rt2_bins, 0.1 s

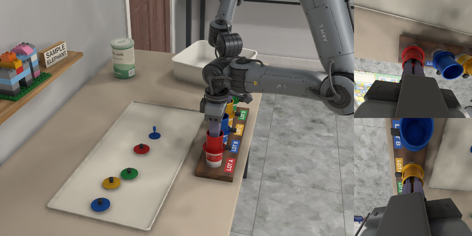R 84 -90 127, 0 0 -100, 99 -13 0, 10. L 161 104 127, 0 0 -100, -39 -92 0, 10. Base. Camera 397 1133 830, -10 -85 -52, -99 12 -1

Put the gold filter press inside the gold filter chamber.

0 128 128 128 128 128 128 188 128 128 128 128 128 128 188 128 128 128
